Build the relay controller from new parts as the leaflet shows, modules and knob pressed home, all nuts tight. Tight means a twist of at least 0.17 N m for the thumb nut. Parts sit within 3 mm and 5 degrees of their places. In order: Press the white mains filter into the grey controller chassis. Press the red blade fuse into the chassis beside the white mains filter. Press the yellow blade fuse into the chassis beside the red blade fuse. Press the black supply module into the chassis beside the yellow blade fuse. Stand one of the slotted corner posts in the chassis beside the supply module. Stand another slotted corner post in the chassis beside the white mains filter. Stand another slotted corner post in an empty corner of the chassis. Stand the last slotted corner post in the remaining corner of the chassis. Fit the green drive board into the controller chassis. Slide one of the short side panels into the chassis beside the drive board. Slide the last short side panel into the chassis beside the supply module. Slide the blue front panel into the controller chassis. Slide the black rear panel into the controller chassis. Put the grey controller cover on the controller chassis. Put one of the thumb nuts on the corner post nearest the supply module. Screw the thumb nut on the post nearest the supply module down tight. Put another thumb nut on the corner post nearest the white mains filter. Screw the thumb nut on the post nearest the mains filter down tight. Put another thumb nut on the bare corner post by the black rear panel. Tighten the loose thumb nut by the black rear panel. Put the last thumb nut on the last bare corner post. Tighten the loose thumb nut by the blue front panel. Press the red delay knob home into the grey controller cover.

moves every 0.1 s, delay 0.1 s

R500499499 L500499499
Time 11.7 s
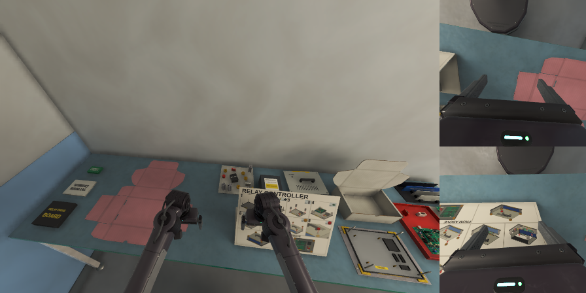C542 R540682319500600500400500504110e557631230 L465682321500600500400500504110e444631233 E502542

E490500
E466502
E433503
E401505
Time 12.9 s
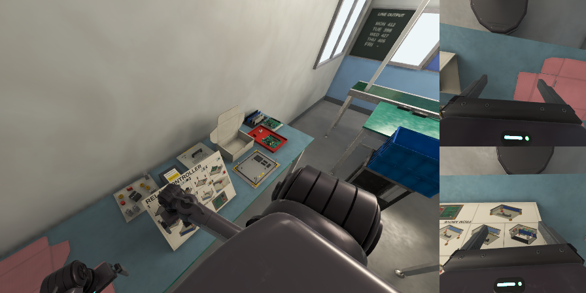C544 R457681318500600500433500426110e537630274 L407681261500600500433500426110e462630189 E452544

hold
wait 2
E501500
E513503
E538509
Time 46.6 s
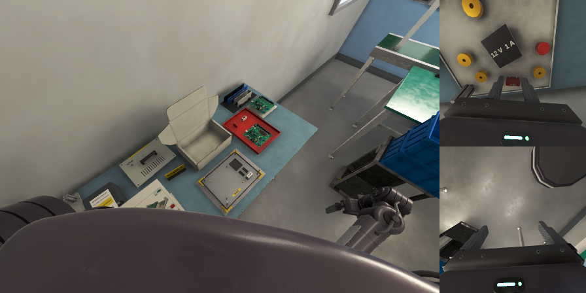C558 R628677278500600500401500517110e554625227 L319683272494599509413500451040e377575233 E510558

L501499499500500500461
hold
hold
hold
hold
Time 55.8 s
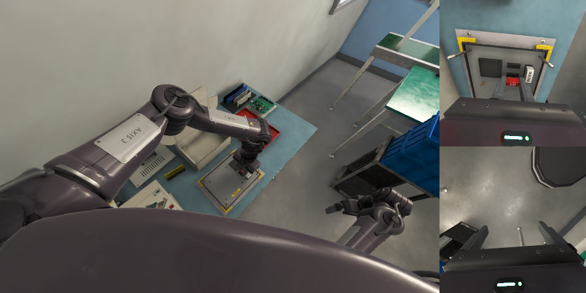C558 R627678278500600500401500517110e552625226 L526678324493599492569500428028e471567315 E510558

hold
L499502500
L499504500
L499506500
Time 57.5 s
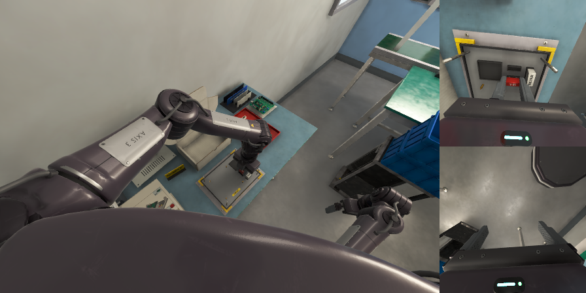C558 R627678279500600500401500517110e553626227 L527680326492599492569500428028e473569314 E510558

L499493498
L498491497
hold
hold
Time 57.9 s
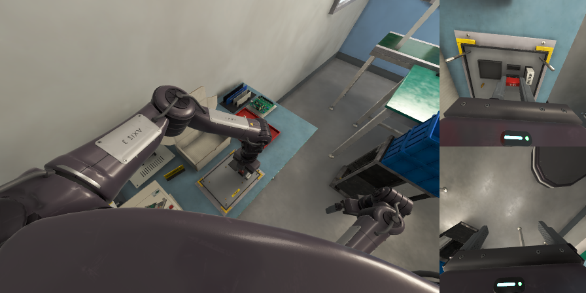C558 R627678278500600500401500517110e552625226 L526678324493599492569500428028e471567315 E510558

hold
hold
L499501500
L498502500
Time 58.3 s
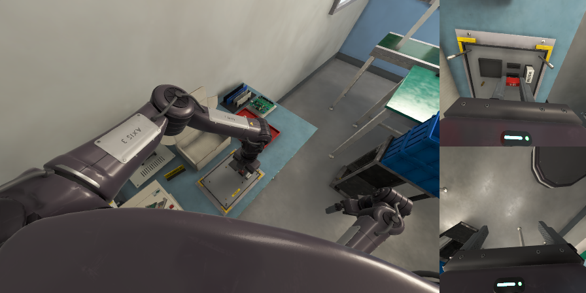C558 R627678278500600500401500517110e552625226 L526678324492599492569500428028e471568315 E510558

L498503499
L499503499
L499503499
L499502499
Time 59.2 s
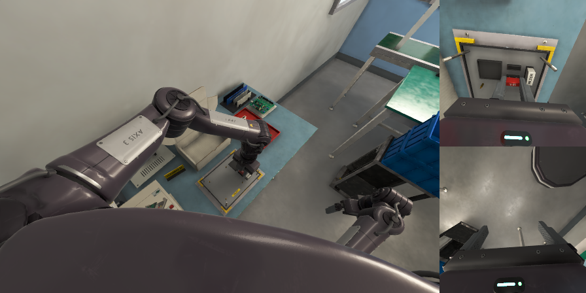C558 R627678278500600500401500517110e552625226 L526680324492599492569500428028e472569314 E510558

L499501499
hold
L499501499501500500500
L499500500
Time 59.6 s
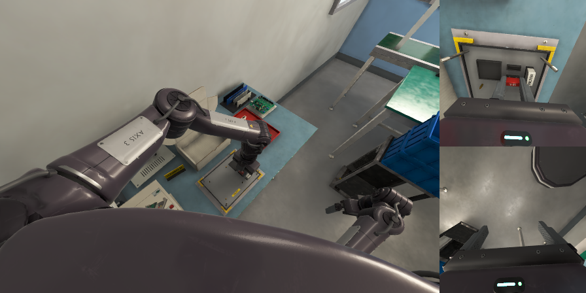C558 R627678278500600500401500517110e552625226 L526681324492599493569500428028e472569314 E510558

hold
L499500500
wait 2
L499501500
L499503499
L498506499
L498508499
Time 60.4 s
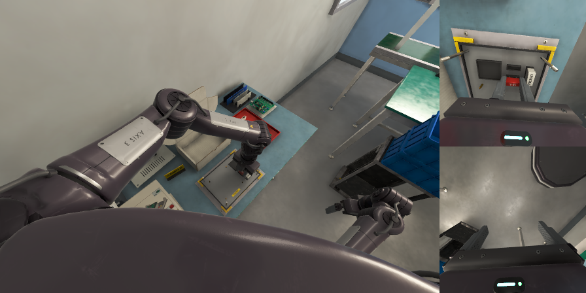C558 R627678278500600500401500517110e552625226 L526681325492599493569500428028e473570314 E510558

L498509499
L498512499
hold
hold
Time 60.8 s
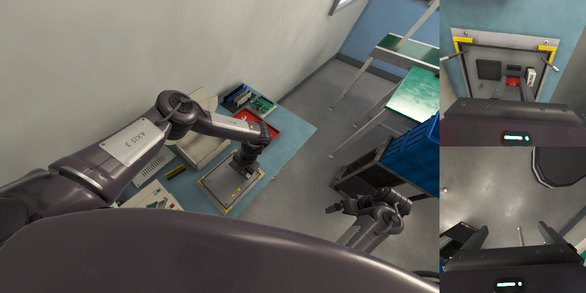C558 R627678279500600500401500517110e553626228 L527682326492599493570501428028e474570315 E510558

L498515499
L498517499
hold
hold
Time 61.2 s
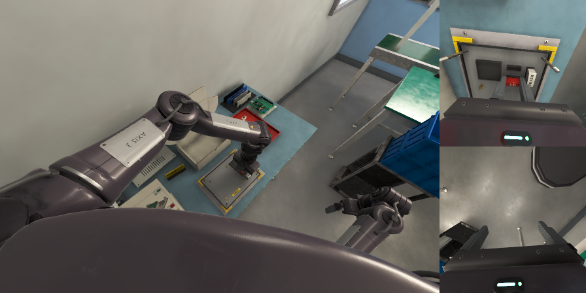C558 R627678279500600500401500517110e553626228 L527682326492599493569500428028e474571315 E510558

hold
L498508499
L498501499500500500510
L499499499500500500506
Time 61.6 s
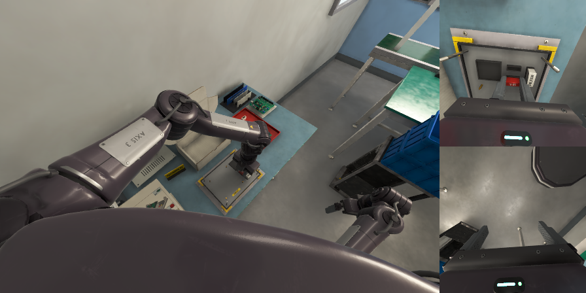C558 R627678278500600500401500517110e553625227 L526681325492599493569500428028e473570314 E510558

hold
L499499499
hold
hold
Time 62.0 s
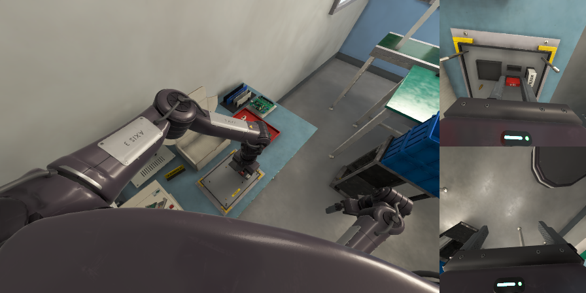C558 R627678278500600500401500517110e552625226 L526681324492599493569500428034e472570314 E510558

hold
L498497499
L498493499
L499488499
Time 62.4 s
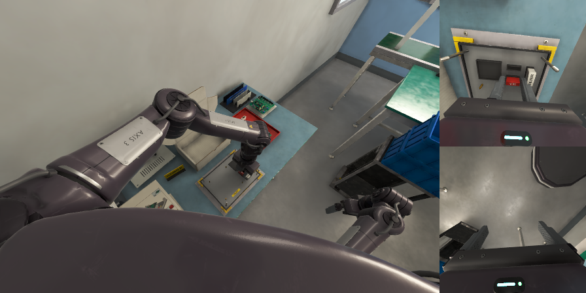C558 R627678278500600500401500517110e552625226 L526680324492599493569500428034e471569314 E510558

L499481499
L496470499
L492459499
L480456498500499500500
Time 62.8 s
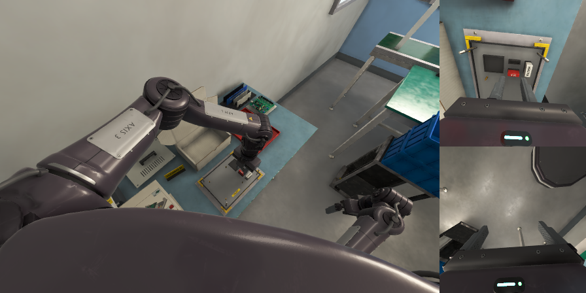C558 R626678278500600500401500517110e552625226 L524667324492599493569500428034e466561318 E510558

L468458498500497500500
L456467498500494500500
L447476497500491500486
L442482497500490500500e442486500
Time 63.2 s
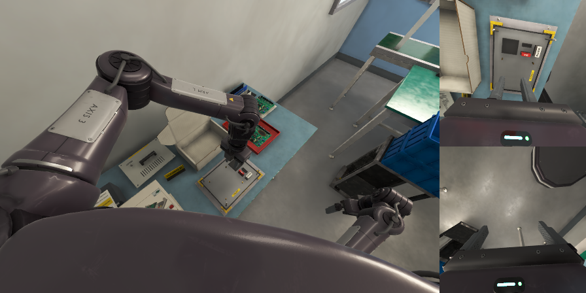C558 R627678278500600500401500517110e552625226 L507652324493600493575501434034e445551321 E510558

L441485497500489500500e440487495
L441486497500488500500e441491488
Re502501501 L442487497500487500500e442491482
L441489496501487500500e443493477
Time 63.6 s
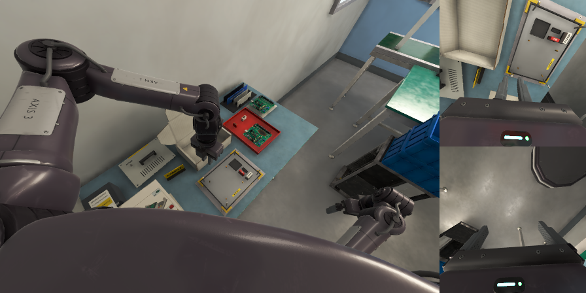C558 R627677278500600500401500517110e552625226 L481645323496600493586500449020e418545316 E510558

L441490496501486500500e443495471
L441492495501486500500e445498465
L440493495501485500500e450498460
L441495494501485500500
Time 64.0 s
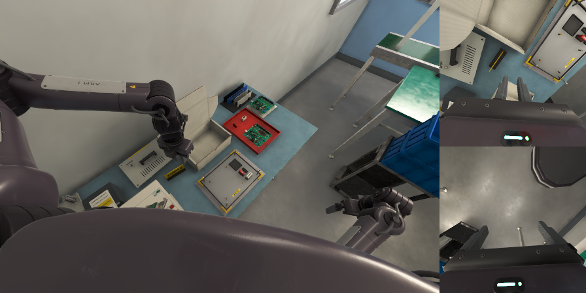C558 R627678278500600500401500517110e553625226 L455642321498600494595500469020e394545300 E510558

L441496492501485500500
L442498490501485500500
L442499487501485500500
L443501484501485500500
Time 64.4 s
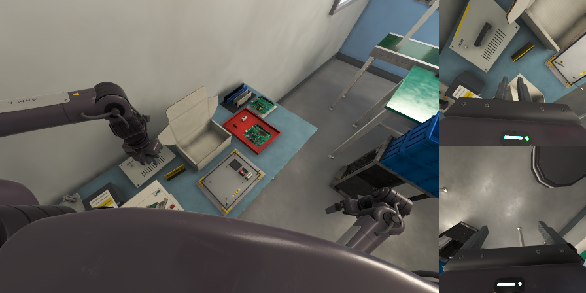C558 R627678278500600500401500517110e553625226 L429641317500600495600500492020e377549275 E510558

L444502482501485501500
L445504479501485501500
L446505477501485500500e493505446
L447507474501485500500e498494451
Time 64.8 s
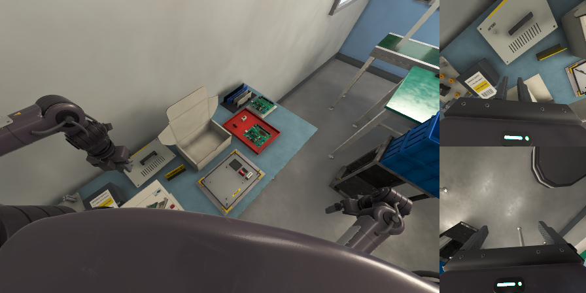C558 R627677278500600500401500517110e553625227 L405643309501600497599499515020e371553249 E510558

Re501500500 L449508471501486501500e502484456
L452510467501487501500e505485460
L456512463501487501500
L460512460502488501500
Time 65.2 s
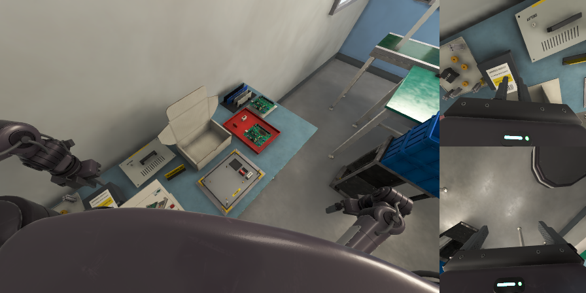C558 R627677278500600500401500517110e553625227 L383647294501600498593500536020e373547230 E510558

L463512456501489501500e512492461
L467511453501490501500e514494464
L472513453501491501500e514493469
L480522461500494501500e509499481
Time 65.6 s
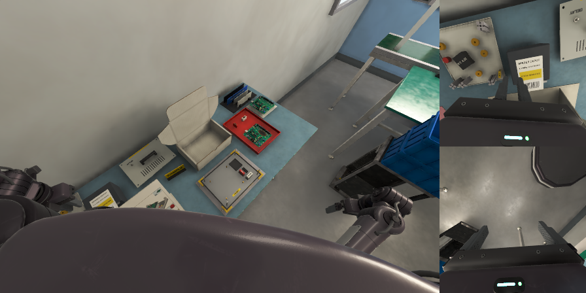C558 R627678279500600500401500517110e554625227 L368654275500600500587500550020e379544214 E510558

L487531473500497500500e502506495
L494535486e497510504
L498533496e494513510
L500524499e494510512
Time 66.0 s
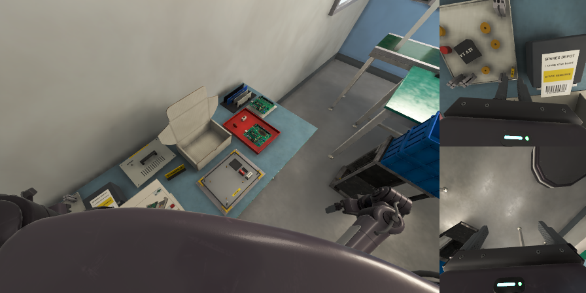C558 R627678279500600500401500517110e554625227 L364669267500600500585500552020e378549215 E510558

L501514499e496506508
L502506499
hold
hold
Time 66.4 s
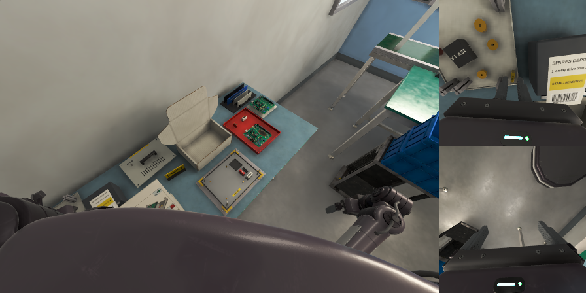C558 R627677278500600500401500517110e554625227 L364673267500600500585500552020e377550217 E510558

hold
hold
hold
L502499499
L503499499
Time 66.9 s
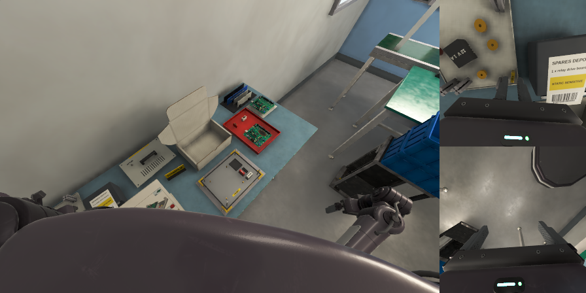C558 R627677279500600500401500517110e554625227 L364673268500600500585500552020e377550217 E510558

L502499499
hold
hold
L500504499
L500509498
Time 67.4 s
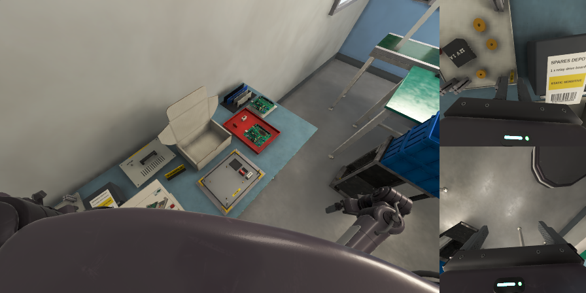C558 R627677279500600500401500517110e554625227 L364673268500600500585500552020e377550217 E510558

L500516499500501501500
L500521499
L500518499
L500511498e499508504
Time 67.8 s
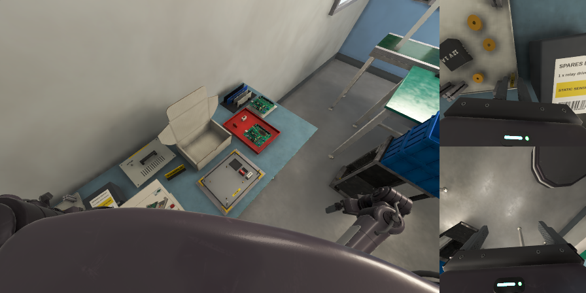C558 R627677278500600500401500517110e554625227 L364681267499600499586501551020e375553222 E510558

L501505499
hold
hold
L500499499500500500481
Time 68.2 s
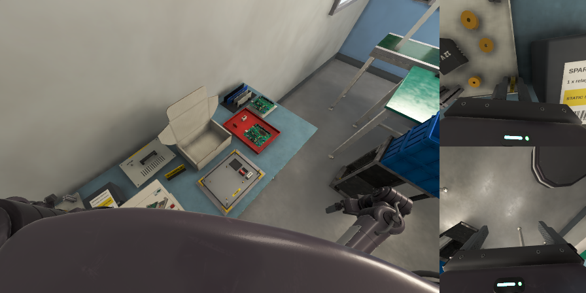C558 R627677278500600500401500517110e554625227 L364683267499600500586501551020e375554223 E510558

L500499499
hold
hold
hold
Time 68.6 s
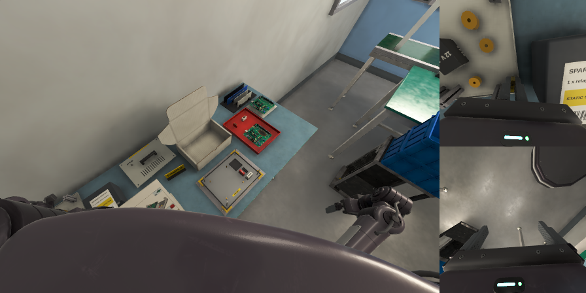C558 R627677279500600500401500517110e554625227 L364683267499600500586501551008e375554223 E510558

hold
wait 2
L501497499
L501495499
L501492499
